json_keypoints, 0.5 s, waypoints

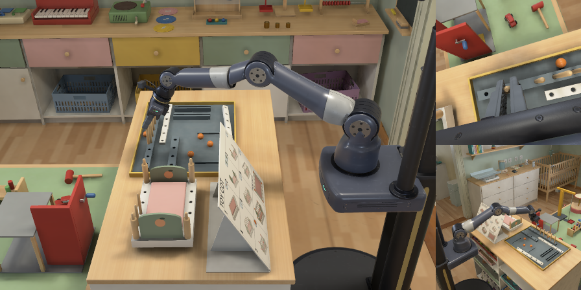R 803 -219 150, 50 0 -87, -1 -100 -1, 9. Base. Camera 509 1391 1196, 1 -81 -58, -100 0 -2
{"arm": {"points": [742.8, -219.5, 253.9, 803.0, -204.8, 150.1, 802.7, -233.5, 149.8]}, "base": [0.0, 0.0, 0.000]}

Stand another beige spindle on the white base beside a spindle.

{"arm": {"points": [736.7, -53.3, 348.9, 794.8, -37.8, 244.6, 796.5, -57.8, 244.6]}, "base": [0.0, -0.1, 0.000]}
